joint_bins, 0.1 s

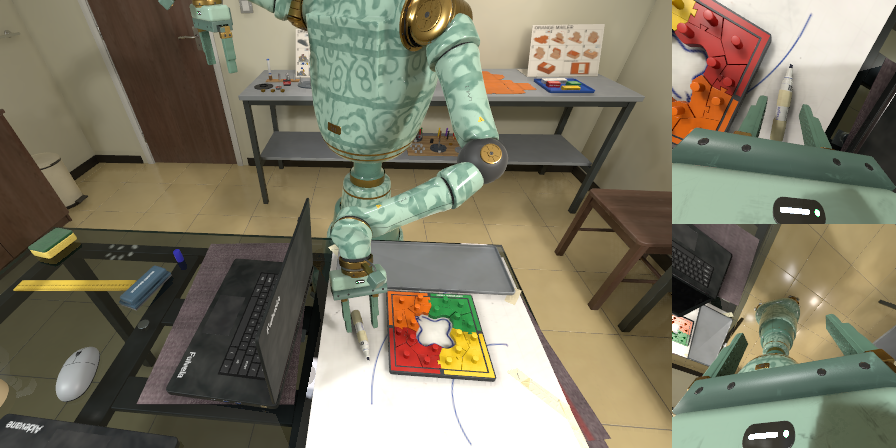R joints 121 39 -98 114 -103 110 -141, 386 -144 1207, 0 0 -100, 0 -100 0, 110. L joints 24 46 -43 86 48 -88 119, 442 426 793, 22 36 -91, 86 -50 0, 46. Torso joints 409. Base. Camera 734 708 1390, -49 -60 -63, -76 65 -3

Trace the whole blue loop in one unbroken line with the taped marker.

128 128 128 128 128 128 128 255 129 126 128 121 126 132 125 97 128 128 128 128
